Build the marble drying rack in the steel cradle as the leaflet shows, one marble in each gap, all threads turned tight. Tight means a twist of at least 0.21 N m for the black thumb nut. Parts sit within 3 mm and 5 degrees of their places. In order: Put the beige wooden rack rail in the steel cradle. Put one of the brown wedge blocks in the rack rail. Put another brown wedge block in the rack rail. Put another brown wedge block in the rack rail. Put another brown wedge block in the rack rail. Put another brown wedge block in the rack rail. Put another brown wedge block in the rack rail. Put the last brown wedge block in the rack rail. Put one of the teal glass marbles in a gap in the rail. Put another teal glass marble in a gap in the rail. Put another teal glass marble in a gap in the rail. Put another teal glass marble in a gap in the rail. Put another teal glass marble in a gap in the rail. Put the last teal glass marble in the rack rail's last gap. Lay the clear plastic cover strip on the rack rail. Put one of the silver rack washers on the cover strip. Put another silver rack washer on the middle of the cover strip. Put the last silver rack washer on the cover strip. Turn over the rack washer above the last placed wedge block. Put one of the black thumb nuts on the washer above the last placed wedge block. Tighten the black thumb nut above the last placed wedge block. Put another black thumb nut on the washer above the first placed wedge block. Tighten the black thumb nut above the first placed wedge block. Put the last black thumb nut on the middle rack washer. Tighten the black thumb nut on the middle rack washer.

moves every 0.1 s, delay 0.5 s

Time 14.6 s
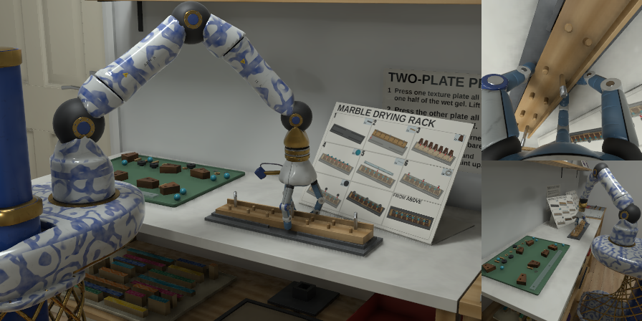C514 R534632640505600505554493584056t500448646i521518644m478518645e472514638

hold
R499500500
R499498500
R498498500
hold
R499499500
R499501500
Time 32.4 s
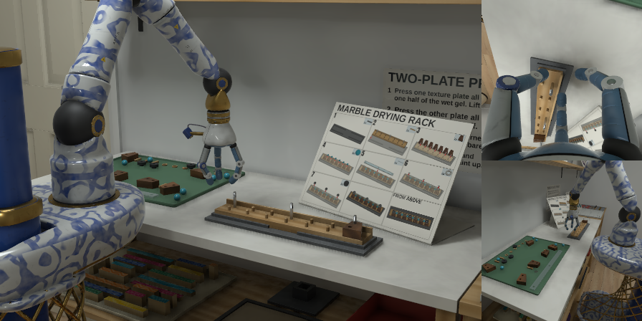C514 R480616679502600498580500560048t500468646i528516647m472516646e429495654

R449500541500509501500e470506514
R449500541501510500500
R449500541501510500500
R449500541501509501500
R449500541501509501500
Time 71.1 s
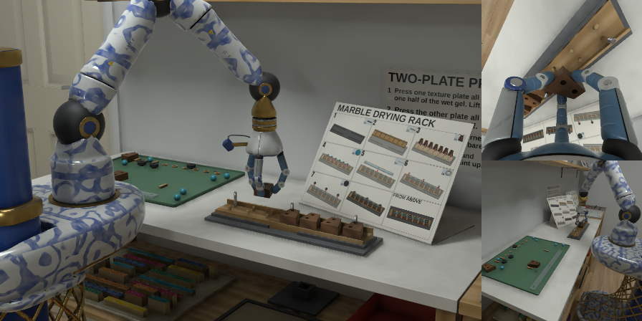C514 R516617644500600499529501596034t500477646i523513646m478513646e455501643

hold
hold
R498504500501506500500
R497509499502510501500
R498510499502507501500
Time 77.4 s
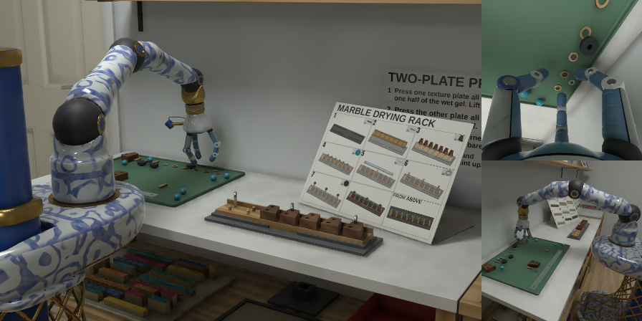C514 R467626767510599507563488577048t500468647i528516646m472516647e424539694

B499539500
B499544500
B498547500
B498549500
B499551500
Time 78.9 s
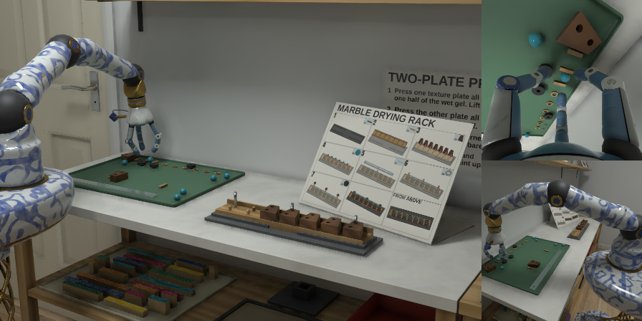C514 R414627800510599507563488576048t500468647i528516646m472516647e371539727

hold
hold
hold
hold
R497508502
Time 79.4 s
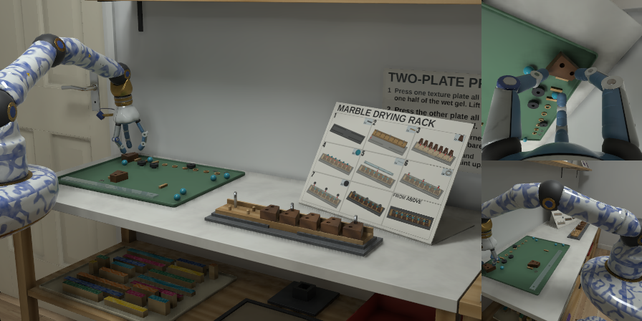C514 R404626806510599507563488576048t500468647i528516646m472516647e362539733

R495516503
R496518503
R499516501
R500509500
hold
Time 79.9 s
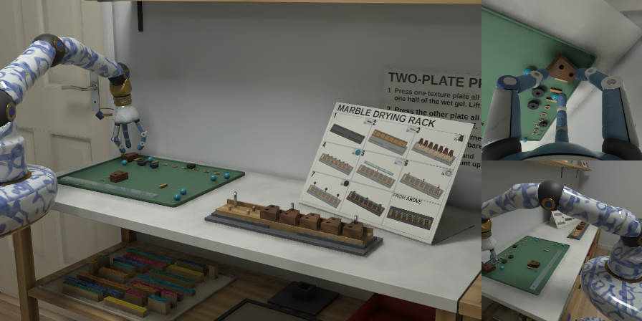C514 R404628806510599507563488577048t500468647i528516646m472516647e362540733

hold
hold
Rt500503500i498499500m502499500
Rt500508500i493496500m507496500
Rt500512500i490494500m510494500
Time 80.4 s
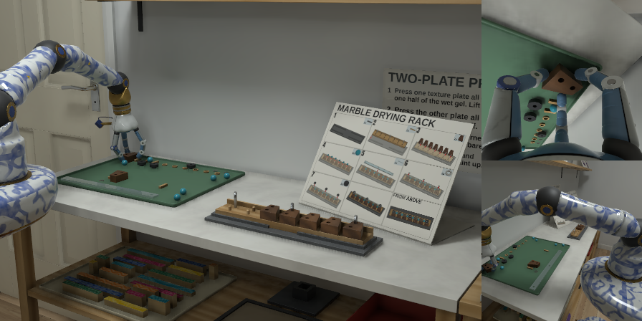C514 R403634807510599507563488577048t500468647i528516646m472516647e362543735

Rt500511500i490494500m510494500
Rt500501499i498499499m503498499
Rt500504497i492496496m508495496
Rt500508495i487493493m514492493
Ri487493493
R500499500m513493494
R500490500
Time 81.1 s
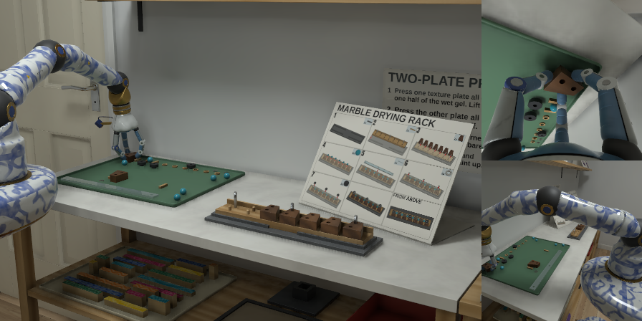C514 R403634807510599507563488577036t500476648i523513648m476514648e362543735

R501477499
R504463493m513494494
R509456485500499500500
R519464470500498500500
R529479456500497500500
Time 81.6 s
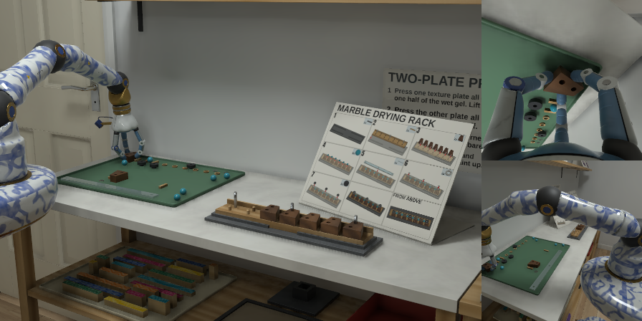C514 R403632807510599507563488577034t500476646i522512646m477513646e362542734

R534491449499497501500i487495495
R534497447499497500500
R535499447499497500500e513478480
R534499447499496500500
R535499447499496500500
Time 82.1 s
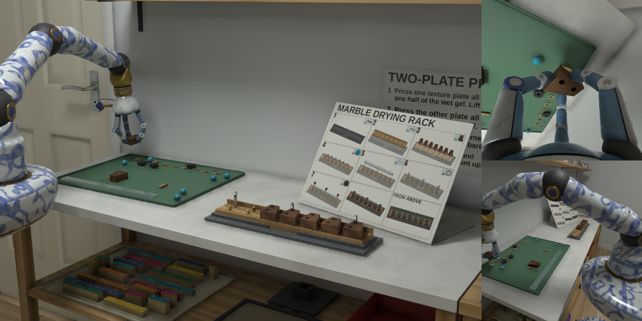C514 R411615794510599508561487578034t500476646i522512646m477513646e363524726

R535500447499497500500
R535500447499497500500
R535500447499497500500
R535499447500497500500
R535499447500497500500
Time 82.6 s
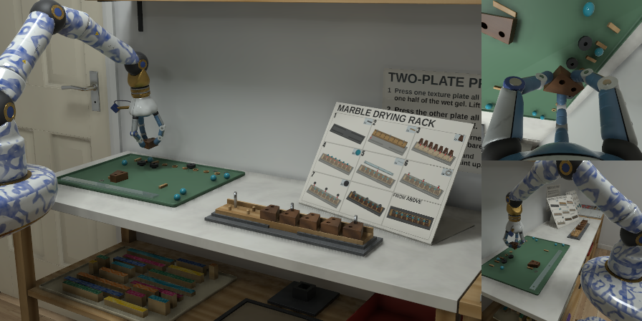C514 R428615769509599508556488582034t500476646i522512646m477513646e371512714

R535499447499497500500
R535500447499497500500
R535500448500497499500e521502480
R535500447500497499500i487496495
R535499447500497500500
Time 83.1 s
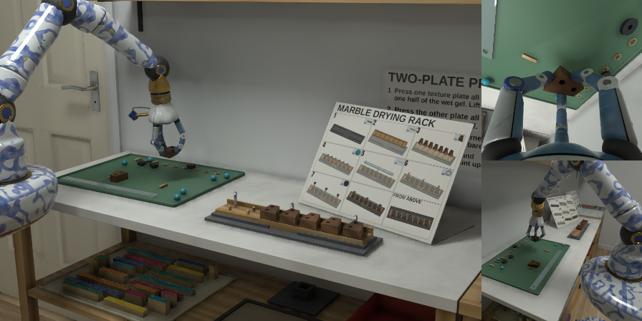C514 R449614737509599509551488585034t500476646i522512646m477513646e384507701

R535499447500497500500
R535500447499497499500
R535500447499497499500
R535500447500497499500
R535500446500497499500
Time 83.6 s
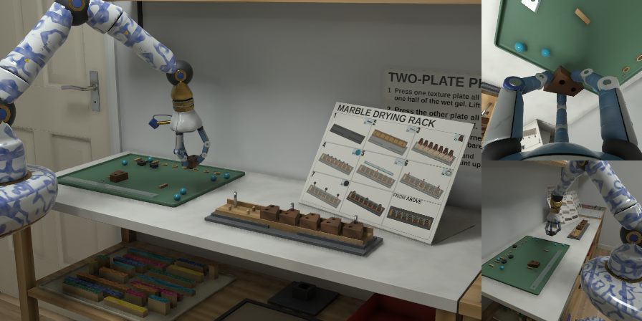C514 R468614708508599509546488588034t500476646i522513646m477513646e397508689

R535500447500497499500m514495494
R535500447500497499500
R535502448500497499500e525529472
R533504451500497499500e524533472
R524511464e519530478
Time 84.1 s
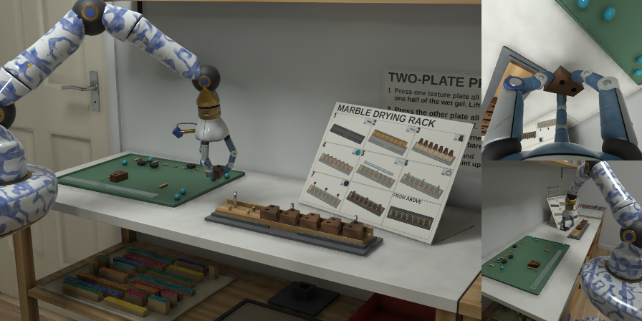C514 R488614679508599509540489591034t500476646i522513646m477513646e410515675

R514516477500499499500
R506512490
hold
hold
hold
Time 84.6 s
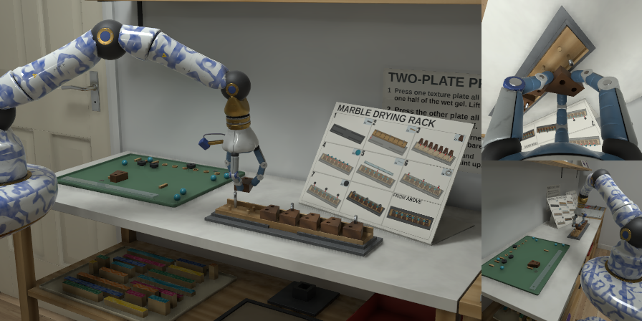C514 R505617653507599509535489593034t500477646i522513646m477513646e423531660

hold
R498504500499502501500
R497508500499503501500
R498510500499502500500
R499510500
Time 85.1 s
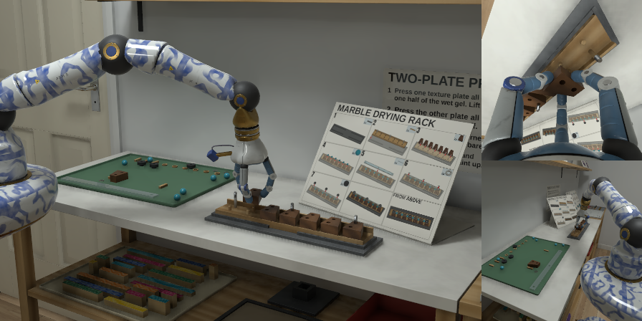C514 R506620651508599509535489593034t500477646i522513646m477513646e425534658

R499509500
R500508500
R500507500
R500506500
R500506500i486496494
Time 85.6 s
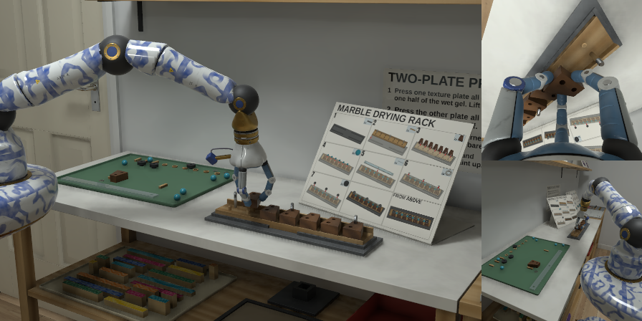C514 R505624650507599508537490592034t500477646i522513646m477513646e425535659

R500505500
R500503500
hold
hold
Rt500503499i493498498m508497498
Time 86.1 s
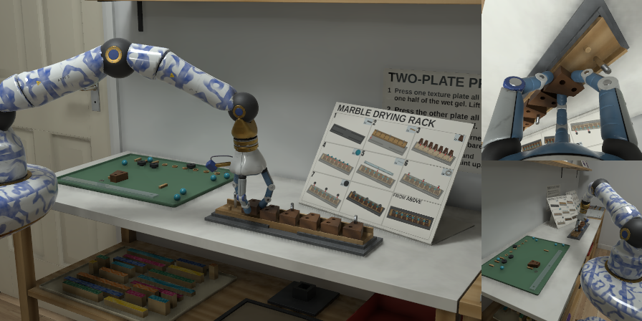C514 R505628650507599508537490592034t500477646i522513646m477513646e426537659

R500502500t500499500i500500501m500500501
R500501500i501500500m499500500
R500499500t500498500i501501500m499501500
R500488500t500498500i501501499m499501499
R498477502t500497500i502502500m498502500
R488471513499496501500t500494500i504503500m496502500
R476473525498491501500t500494501i504502501
R464483537497487501500
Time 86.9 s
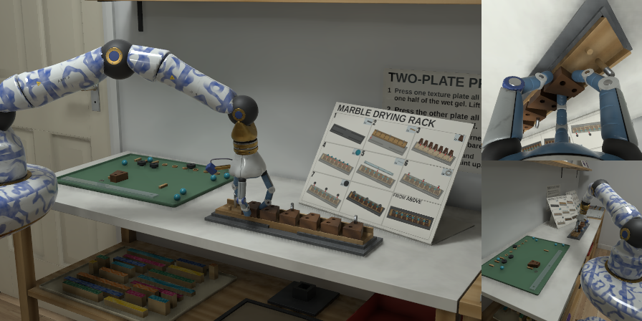C514 R505629650507599508537490592038t500475646i524514646m475514646e426537659

R456493545497484502500
R453499548497483502500t500499500e471469529
R452500548497482502500t500499500i501500500
R452500549496482502500
R453500547496483503500
